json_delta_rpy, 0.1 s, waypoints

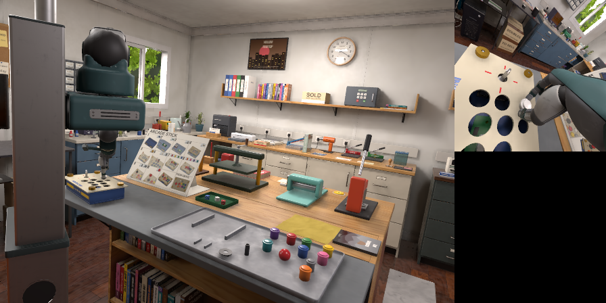R 188 542 75, 0 1 -100, 26 97 1, 12, tips 16 29 124, 16 66 126, 7 45 63. Base. Camera -138 -836 452, 58 80 -16, 82 -57 9

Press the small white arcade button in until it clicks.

{"arm": {"position": {"x": -0.1, "y": -0.2, "z": -0.5}, "rotation": {"roll": -0.2, "pitch": 0.0, "yaw": -0.3}, "grip": 0.15, "thumb": {"thumb_x": -0.1, "thumb_y": -2.9, "thumb_z": -0.2}, "index": {"index_x": -0.7, "index_y": 2.3, "index_z": -0.2}, "middle": {"middle_x": 0.0, "middle_y": 0.0, "middle_z": -0.4}}, "base": {"forward": 0.1, "left": 0.0, "turn_left": 0.0}}
